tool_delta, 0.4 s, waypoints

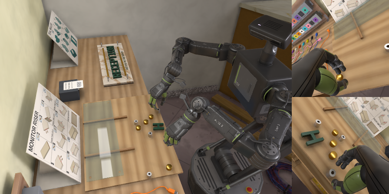R 82 924 1014, 1 100 0, -85 1 -52, 33, tips 15 23 124, 23 70 126, 6 71 125, -10 40 66, -21 39 60. L 134 870 714, 0 100 0, 90 0 43, 18, tips 15 -30 124, 23 -63 126, 7 -63 125, -10 -40 66, -22 -39 59. Base. Camera 984, 1 65 76, 100 -1 0

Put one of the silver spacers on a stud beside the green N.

R499503501500500500501t500500500i500500500m500500500r500500500l500501499 L501497502500500500501t500500500i500500500m500500500r500500500l501500499 B500500500
